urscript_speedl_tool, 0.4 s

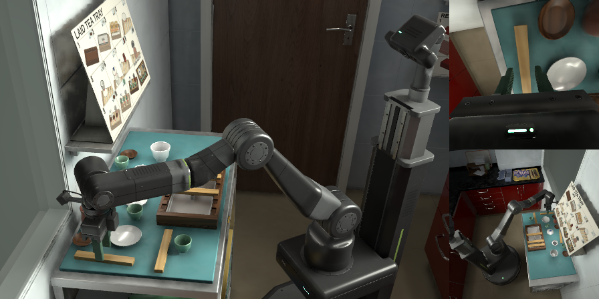R -286 877 936, 0 100 0, 15 0 99, 40. Base. Camera 927, 1 52 85, 100 -2 0

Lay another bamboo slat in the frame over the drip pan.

speedl(in_tool([0.000, 0.000, 0.017, 0.00, 0.00, 0.00]), a=5)
rq_move(163)
set_base([0.000, 0.000, 0.000])
